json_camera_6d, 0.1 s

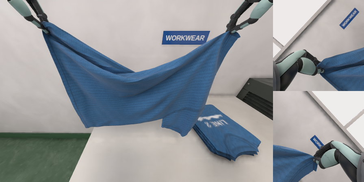R 298 -186 280, -4 47 88, -8 -88 47, 0, tips 15 38 102, 19 47 104, 7 44 104. L -272 -188 276, 6 47 88, -12 88 -46, 0, tips 13 -34 105, 18 -43 106, 3 -38 105. Base. Head 0 22. Camera 549, 0 -85 -53
{"right": {"position": [0.298, -0.186, 0.280], "rotation": [-0.996, 0.051, -0.076, -0.081, -0.880, 0.468], "gripper": 0.000, "thumb": [0.015, 0.038, 0.102], "index": [0.019, 0.047, 0.104], "middle": [0.007, 0.044, 0.104]}, "left": {"position": [-0.272, -0.188, 0.276], "rotation": [0.991, 0.073, -0.110, -0.116, 0.880, -0.462], "gripper": 0.000, "thumb": [0.013, -0.034, 0.105], "index": [0.018, -0.043, 0.106], "middle": [0.003, -0.038, 0.105]}, "base": [0.000, 0.000, 0.000], "head": [-0.002, 0.384]}

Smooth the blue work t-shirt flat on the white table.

{"right": {"position": [0.301, -0.186, 0.280], "rotation": [-0.997, 0.047, -0.069, -0.074, -0.880, 0.470], "gripper": 0.000, "thumb": [0.019, 0.070, 0.079], "index": [0.016, 0.023, 0.090], "middle": [0.004, 0.033, 0.097]}, "left": {"position": [-0.274, -0.192, 0.273], "rotation": [0.991, 0.073, -0.110, -0.116, 0.883, -0.455], "gripper": 0.000, "thumb": [0.020, -0.078, 0.074], "index": [0.014, -0.013, 0.087], "middle": [0.005, -0.023, 0.095]}, "base": [0.000, 0.000, 0.000], "head": [-0.002, 0.385]}
